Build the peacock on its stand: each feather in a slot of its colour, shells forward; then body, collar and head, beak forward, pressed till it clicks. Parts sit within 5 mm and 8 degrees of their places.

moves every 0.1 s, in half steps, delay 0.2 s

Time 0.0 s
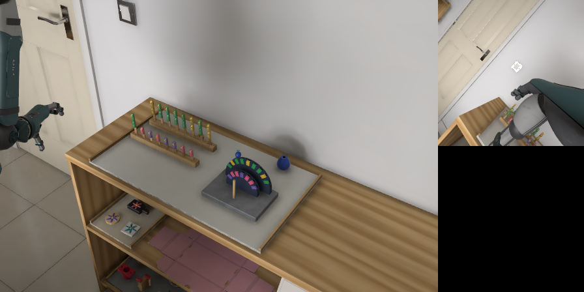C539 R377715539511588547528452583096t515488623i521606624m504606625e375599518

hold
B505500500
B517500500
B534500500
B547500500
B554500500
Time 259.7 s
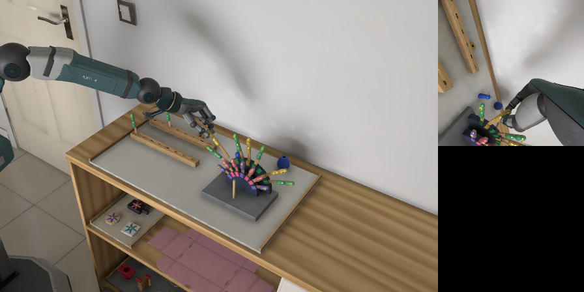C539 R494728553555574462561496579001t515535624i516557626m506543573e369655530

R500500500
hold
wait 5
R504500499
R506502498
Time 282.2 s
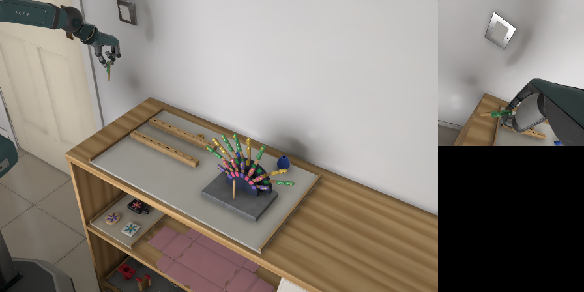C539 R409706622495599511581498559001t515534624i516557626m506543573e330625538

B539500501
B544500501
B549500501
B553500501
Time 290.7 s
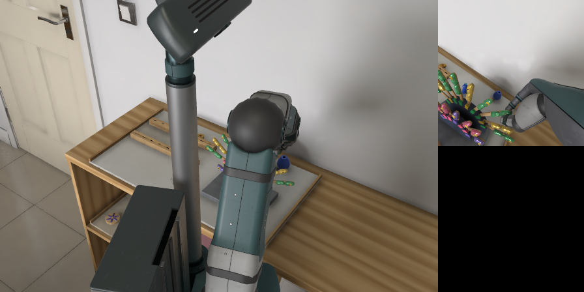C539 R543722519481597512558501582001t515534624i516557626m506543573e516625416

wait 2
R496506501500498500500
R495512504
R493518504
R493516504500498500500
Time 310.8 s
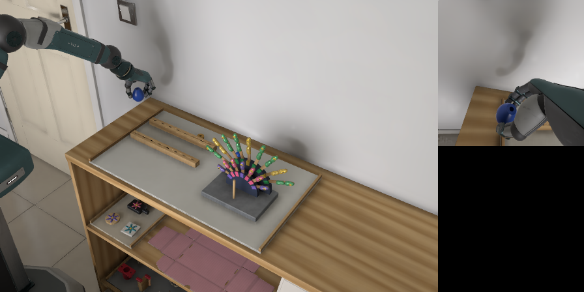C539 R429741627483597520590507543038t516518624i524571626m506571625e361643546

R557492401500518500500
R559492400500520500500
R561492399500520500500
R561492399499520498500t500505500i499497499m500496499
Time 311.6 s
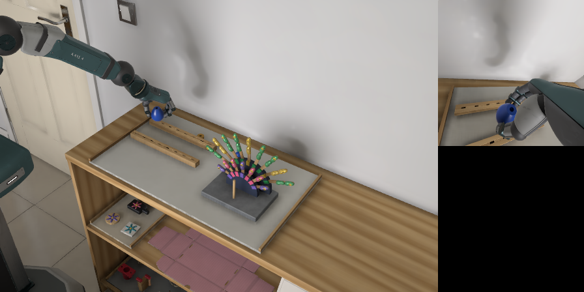C539 R451738590489597523598506519038t516517624i524571625m506571625e366637531

R560492397499520498500
R560492397499520498500
R561492399499518498500
R560492397498518501500
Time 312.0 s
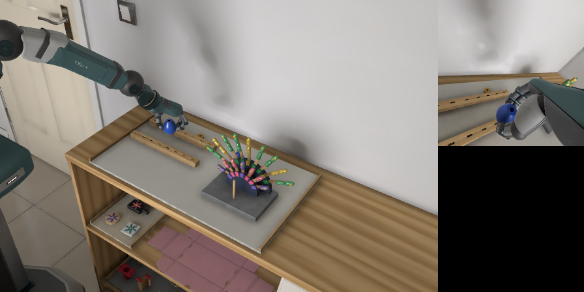C539 R463736570493597524600506505038t516518624i524571625m506571625e370637523

R558494398498518501500
R558494398500520500500
R558494398499518498500
R561492399499518498500
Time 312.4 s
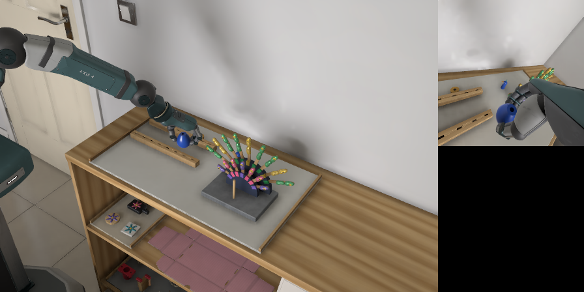C539 R476735550496597524599506492038t516518624i524571625m506571625e374639516

R569492405499516498500
R578494413499514498500
R589498430499510498500
R597502447500508500500
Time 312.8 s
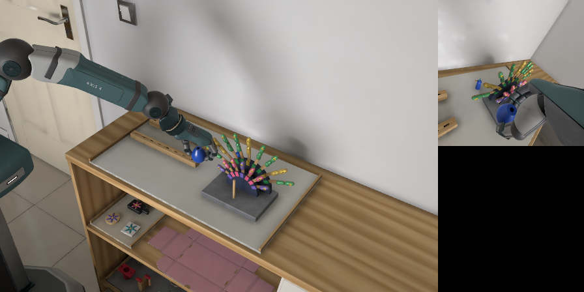C539 R488733530500597525598506479038t516518624i524571625m506571625e380644509

R591510461500506500500
R573518473499504498500
R541522485
R515522495
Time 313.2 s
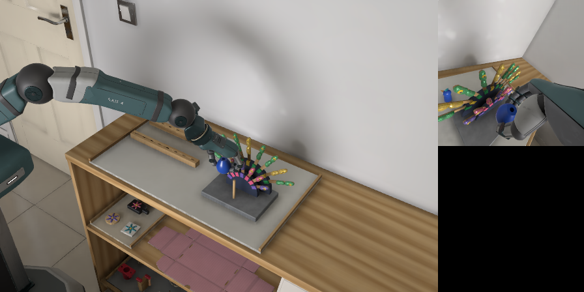C539 R507734519501597524596506473038t516518624i524571625m506571625e392659506

hold
R500504500
hold
hold
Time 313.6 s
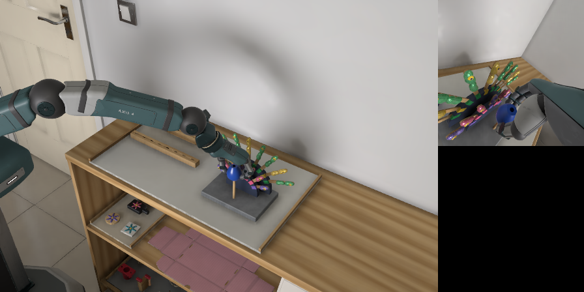C539 R512738517502597524596505472038t516518624i524571625m506571625e396667505

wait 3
R500502500499498503500
R500506500495494506500
R500508500
R500508500
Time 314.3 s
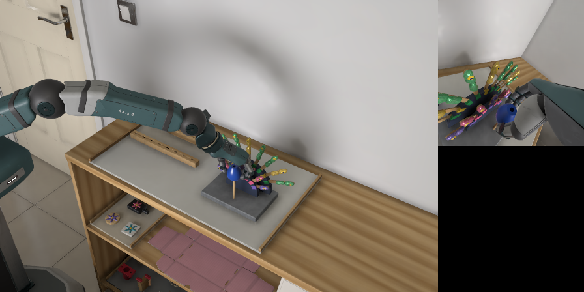C539 R512738517502597524596505473038t516518624i524571625m506571625e397668505

R500506500
R500508500
R500508500
R500508500
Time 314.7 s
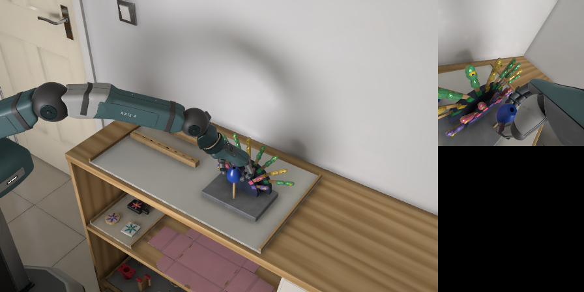C539 R512740517499598522597507475038t516518624i524571625m506571625e397670505

R499508498
R499506498
hold
R500500500
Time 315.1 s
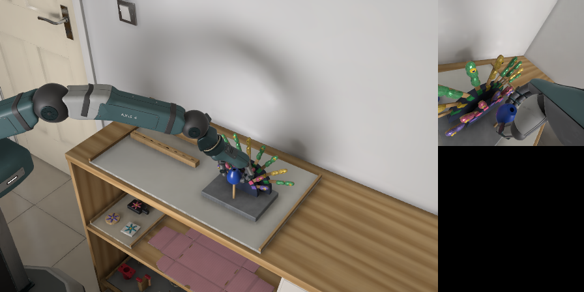C539 R513742517499598522597507475038t516518624i524571625m506571625e398670505

R500500500
hold
hold
hold
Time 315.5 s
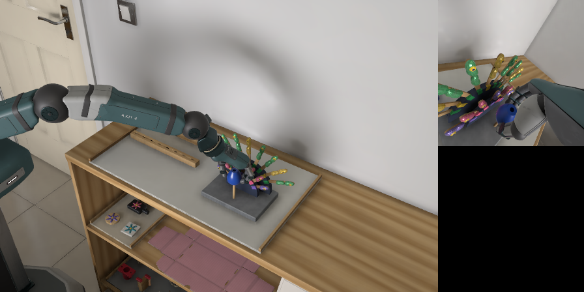C539 R513742517499598522597507475038t516518624i524571625m506571625e398671505

R500514500
R500530500
R500550500
R500556500
R497556499
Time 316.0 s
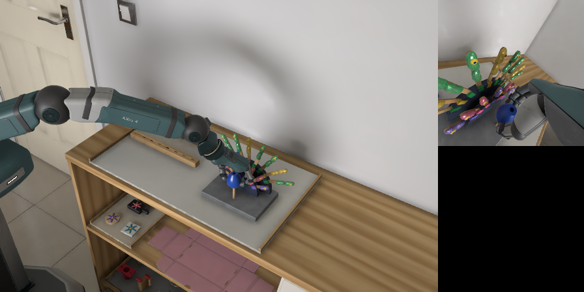C539 R513746517499598522597507475038t516518624i524571625m506571625e398672505

R500546500
R500532500
R500516500t500505500i500498500m500497499
R497506499t500502500i500499500m500499500
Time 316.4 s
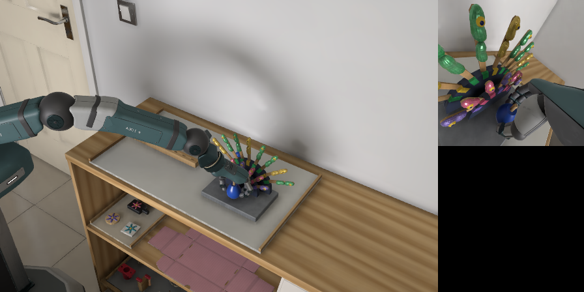C539 R512757517499598522597507475038t516518624i524571625m506571625e400677505

Rt500499500i500501500m500501500
R500500500t500497500i500503500m500503500
Rt500495500i500505500m500505500
Rt500495500i500507500m500508500
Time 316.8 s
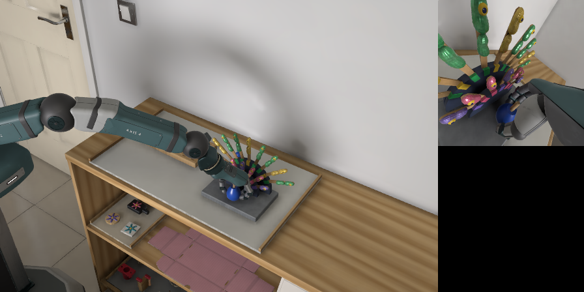C539 R512758517499598522597507475040t516517625i524572625m506572626e400678505

Rt500498500m500506500
Ri500503500
Rt500501500
hold
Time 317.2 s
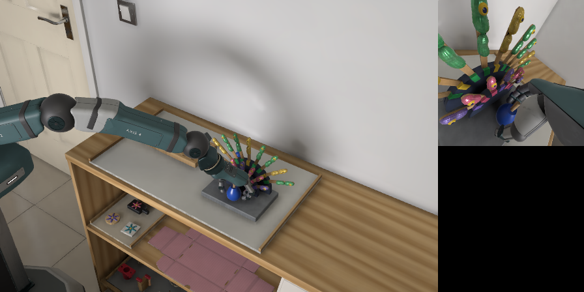C539 R512758517499598522597507475051t516513625i524579625m506580625e400678505

hold
R500480500
R500460500
R499436498
R496428499
R480442498
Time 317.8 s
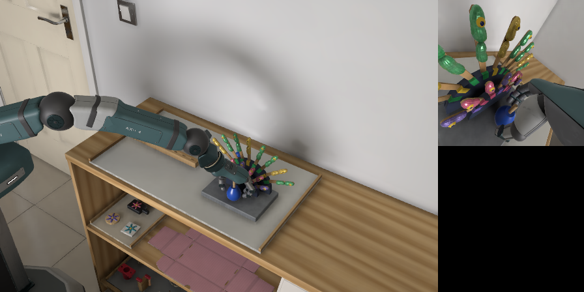C539 R512755517499598522597507475051t516514625i524579625m506580625e400676505

R466466498
R472486498
R487494500
hold
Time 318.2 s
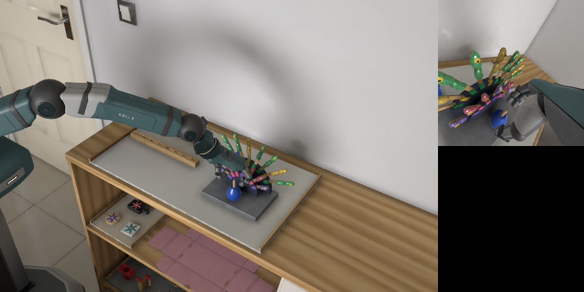C539 R509743516499598522597506475051t516514625i524579625m506580625e396666505

hold
hold
Rt499498500i499504501m500495498
Rt500490501i497513501m499482488
Rt500481500i495518500m499469471
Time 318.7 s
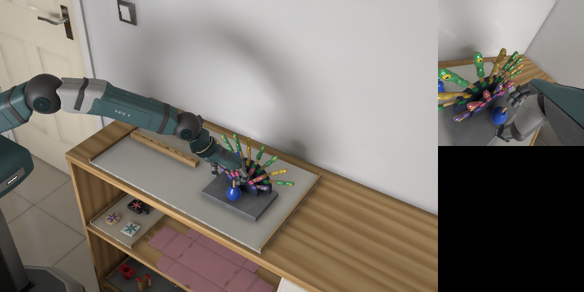C539 R507743516499598522597507475051t516514625i524579625m506580625e395664505

Rt500477499i494522498m500470457
Rt500483497i494515497m501483464
Rt500491498m501494477
hold
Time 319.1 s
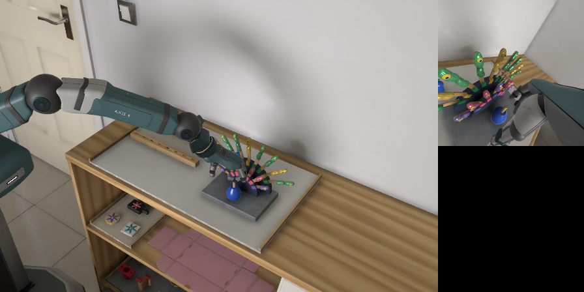C539 R507743516499598522597507475062t515497625i519597626m505550598e395664505

Rm500499496
hold
hold
hold
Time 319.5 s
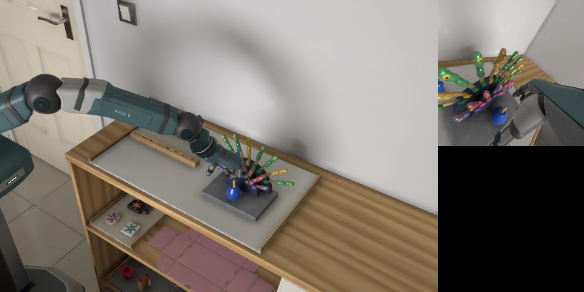C539 R507743516499598522597507475071t515488623i515605624m506544575e395664505

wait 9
R496494501t500503501i500497501
R490488503t500504501i500492502
R485480507498498501500t500504501
R481478508499496503500t500509501i500492501
R480474510499496503500t500508500i500495500
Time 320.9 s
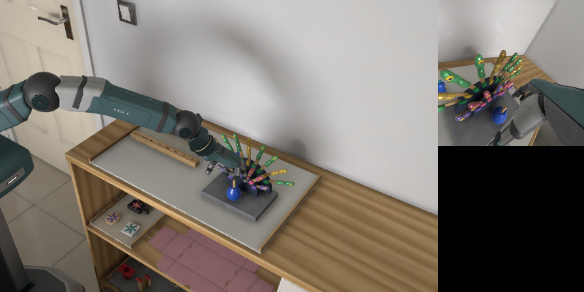C539 R506741517499598522597507475066t515491624i515601625m506544575e394662505

R480474510499496503500t500511500i500490500
R478472511499496503500t500511500i500490500
R474476512499494503500t500504500i500495500m500500499
R465478515497494503500t501518500i501483500m500500497
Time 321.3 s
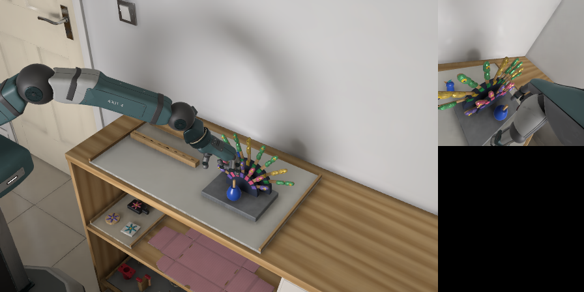C539 R502736519497598521597508478051t515501624i515591626m506544575e391657506

R455480523497492503500t500509500i500496500m501500500
R433490533497490503500t500509500i500496500m500500501
R413502544497486503500i499500500
R404512547495484506500t500504499i500489499m500500499
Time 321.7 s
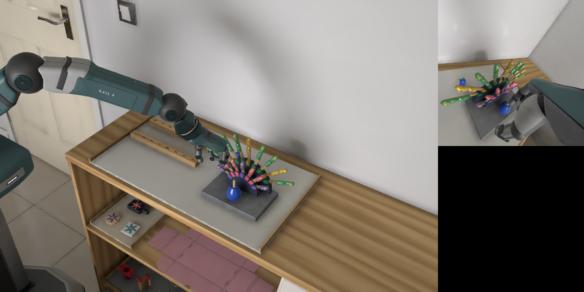C539 R494732522495598519598509482031t516515625i516579626m506544573e386650507

R402516549495484506500t500513498i501481497m500500497
R402518549497484505500t500504499i500496499m500500499
R401518552497482505500t499496500i499507500m500500501
R401518552495482506500
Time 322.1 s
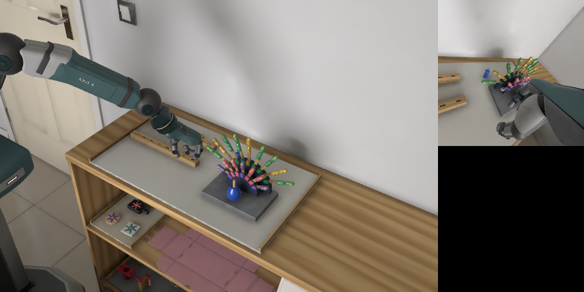C539 R475734532490598515599511493018t516522624i516567624m506544572e375639510

R402518549495482506500t500494501
R402518549495480506500
R403518551497480503500
R403518551497478503500
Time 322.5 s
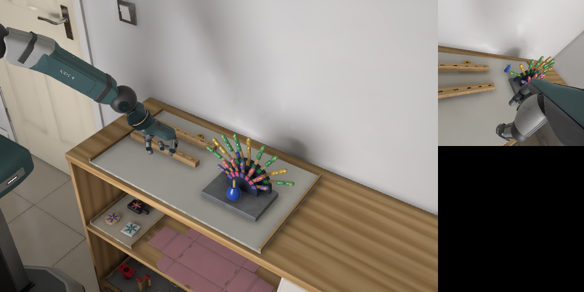C539 R454738541486598511599514505029t515516624i515577625m506544574e365631513

R401518552495478506500
R401518552495478506500
R403518551495476504500
R403518551497474503500
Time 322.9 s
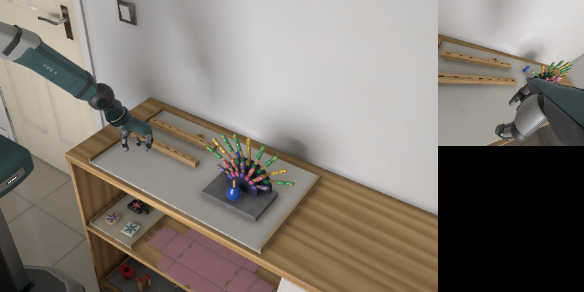C539 R434742551482598506597516520030t515515625i515578625m506544574e357627515

R403518551497474503500
R401518552495472504500
R403518551495472504500
R401518552495470504500
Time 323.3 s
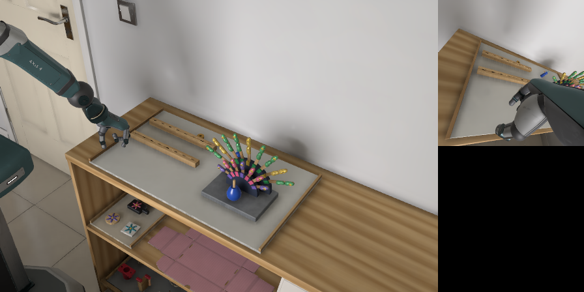C539 R415746561480598499591519537030t515515625i515578625m506544574e349624518

R403518551497470503500
R402518554497468503500
R405518551497468503500
R418514545496472501500
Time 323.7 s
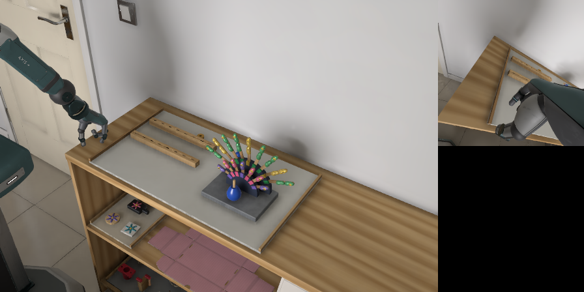C539 R395750570480598492581522555030t515515625i515578625m506544574e343622521

R437510534498478501500
R463506522499488503500
hold
hold
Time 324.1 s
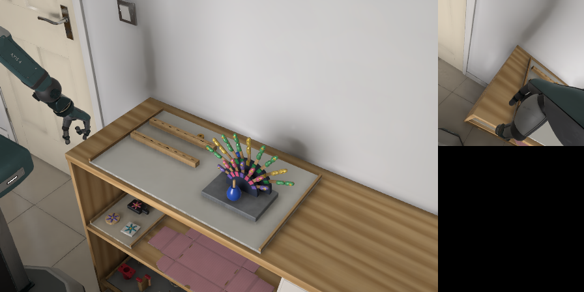C539 R381752577481597485569524568030t515515625i515578625m506544574e339622524

hold
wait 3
R499500503
hold
R500500500
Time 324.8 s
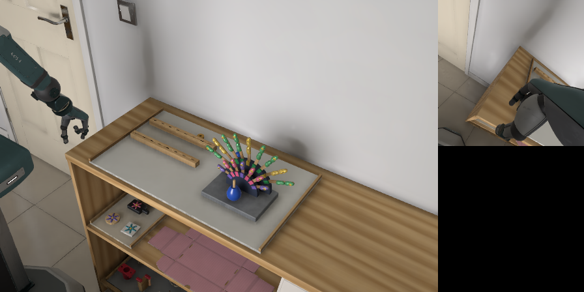C539 R380752578480597485569524568030t515515625i515578625m506544574e339622525

hold
hold
B503500500
B513500500
B528500500
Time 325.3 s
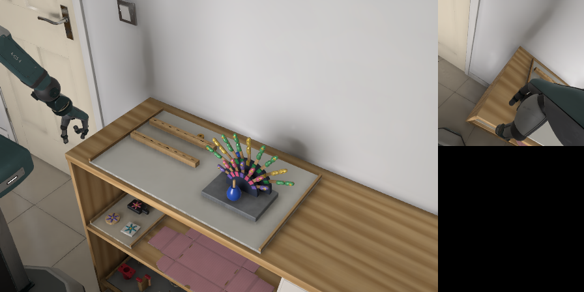C539 R380752578480597485569524568030t515515625i515578625m506544574e339622525

B542500500
B553500500
B560500500
B563500500
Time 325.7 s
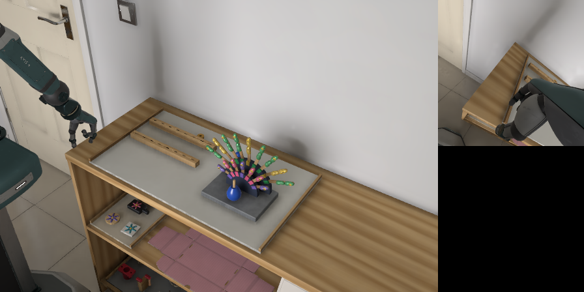C539 R390752571480597485569524568030t515515625i515578625m506544574e347622520

B563500499
B559500499
B551500500
B539500500
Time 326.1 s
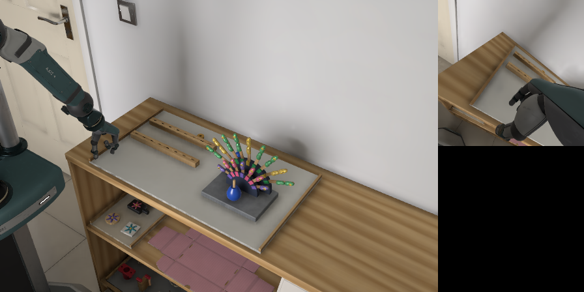C539 R411752556480597485569524568030t515515625i515578625m506544574e368622505

B526500500
B512500500
hold
hold
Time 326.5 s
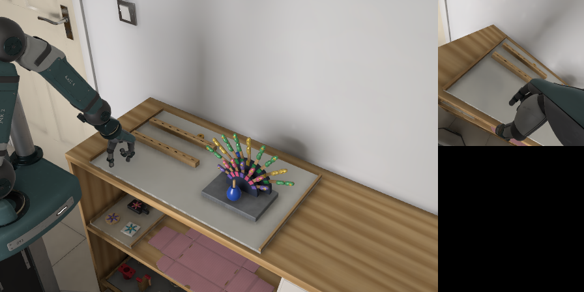C539 R423752547480597485569524568030t515515625i515578625m506544574e382622495

hold
hold
hold
hold
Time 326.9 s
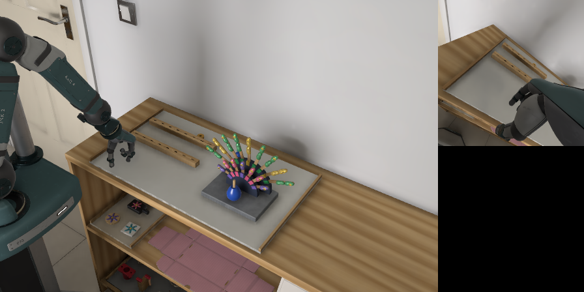C539 R423752547480597485569524568030t515515625i515578625m506544574e382622495

R517500514
R537502530498500501500
R559504549
R573504559
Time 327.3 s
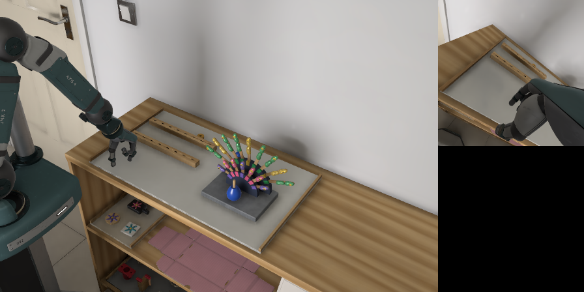C539 R425752549480597485569524568030t515515625i515578625m506544574e383623495

R579502565498500501500
R579502565
R579502565498500501500
R581502565
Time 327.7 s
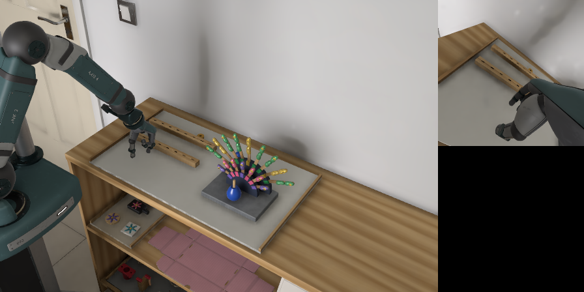C539 R440753561480596483569526567030t515515625i515578625m506544574e391629503

R581504565
R581504565499500498500
R579504565
R579502565498498501500
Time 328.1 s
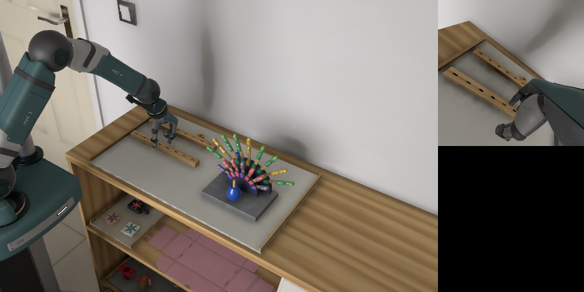C539 R456754575479596482569528567030t515515625i515578625m506544574e401638512

R579502565
R578504564
R562514550499500498500
R542522533
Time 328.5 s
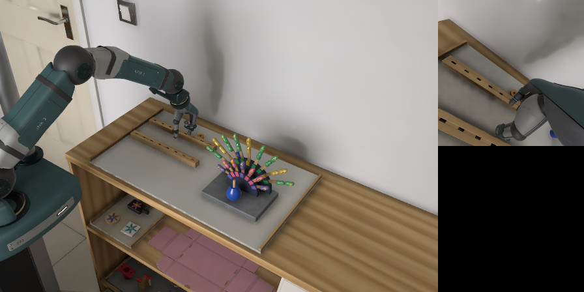C539 R473755588479596480568530567030t515515625i515578625m506544574e410652520

R520522517
R506518505
R500510500
hold
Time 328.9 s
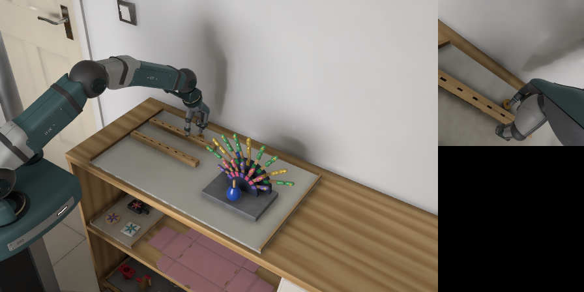C539 R480759594479595479568530567030t515515625i515578625m506544574e416665525

hold
hold
R500498500500500500500
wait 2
R499504498
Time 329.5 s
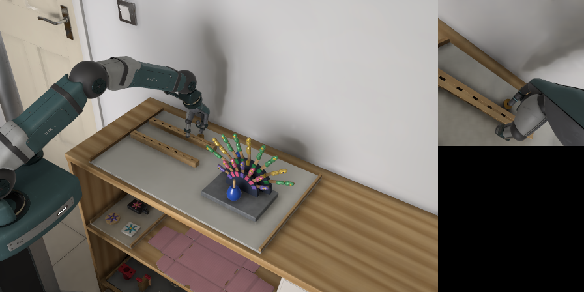C539 R480759594479596480568529567030t515515625i515578625m506544574e416666525

R499508498
R499510498
R500510500
R500508500
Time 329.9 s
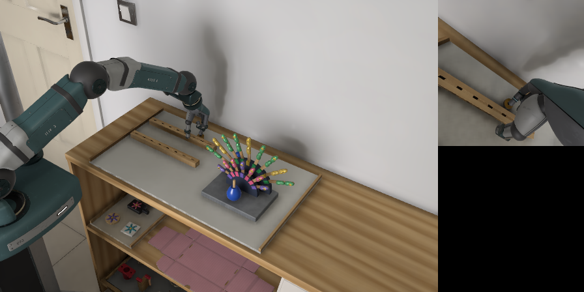C539 R480761594479596480568529567030t515515625i515578625m506544574e417666525

hold
R501504502
R504504505i501501501
R508502512i501502501
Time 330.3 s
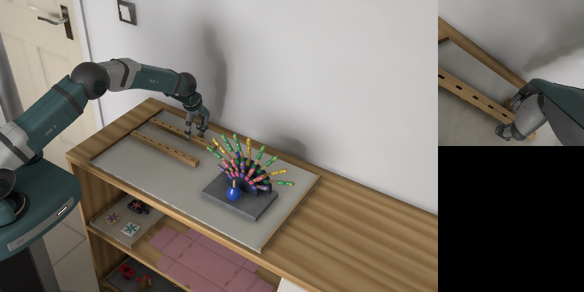C539 R480762594479596480568529567030t515515625i515577625m506544574e417667526

R512502517500498500500
R513504521i500504501
R513504521
R509504516i500505501
